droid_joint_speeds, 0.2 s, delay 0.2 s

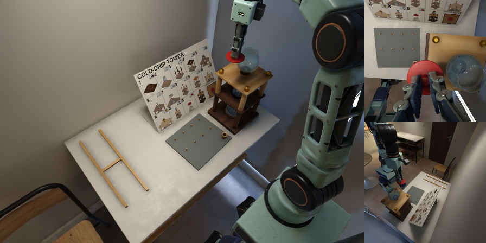R joints 15 14 -12 80 3 86 -46, 458 -198 427, 1 0 -100, 32 -95 0, 14. Torso joints 400. Base. Camera 79 401 914, 45 -41 -80, -67 -75 1

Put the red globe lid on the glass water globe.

[0.28, 0.24, -0.07, -0.32, 0.08, 0.09, -0.31, 0.95, 0.000, 0.000, 0.000, 0.00]
